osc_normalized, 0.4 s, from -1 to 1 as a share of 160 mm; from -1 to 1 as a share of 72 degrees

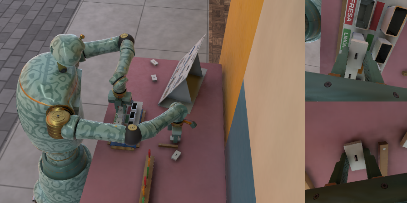R 629 -133 836, -1 1 -100, -13 -99 0, 28. L 357 -17 949, 0 1 -100, 97 -22 0, 28. Base. Camera 386 -1251 2244, 8 70 -71, 100 -10 1

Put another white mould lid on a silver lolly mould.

[0.000, 0.000, 0.000, 0.000, 0.000, 0.000, 1.00, 0.001, 0.005, -0.055, 0.000, 0.000, 0.000, 0.66, 0.000, 0.000, 0.000]
